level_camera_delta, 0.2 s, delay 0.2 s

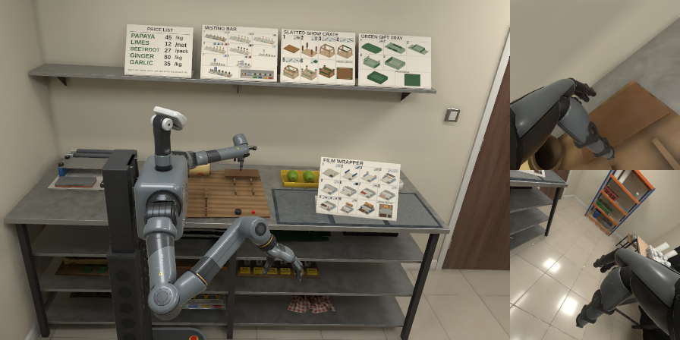R 144 930 1124, 0 100 0, 100 0 5, 96, tips 16 -10 123, 29 103 124, 6 104 125, -18 104 121. L -28 1041 2236, -1 100 2, 6 2 -100, 96, tips 17 12 122, 29 -106 123, 6 -106 124, -18 -107 121. Base. Camera 1131, 2 43 90, 100 -6 0

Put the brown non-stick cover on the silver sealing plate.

R500500500500500500499t500500500i500500500m500500500r500500500 L504516508501498500500t500500500i500500500m500500500r500500500 B500500500
